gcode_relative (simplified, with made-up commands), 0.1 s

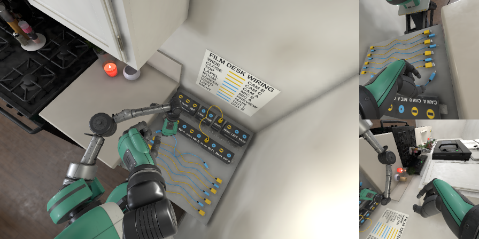R 406 134 583, 70 25 -67, -32 95 1, 10, tips 15 29 125, 15 65 125, 6 44 74, -10 40 66, -21 39 60. L 551 258 64, 9 28 -96, 72 65 26, 11, tips 15 -29 124, 15 -67 126, 7 -44 74, -10 -40 66, -22 -39 60. Base. Camera 355 17 1028, 29 22 -93, 77 -63 8

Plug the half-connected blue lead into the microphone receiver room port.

T1 G91 G1 X0.0 Y0.0 Z0.0 A0.0 B0.0 C0.0 S9.7
T2 G91 G1 X0.3 Y-3.1 Z7.2 A-0.1 B0.5 C1.3 S10.1
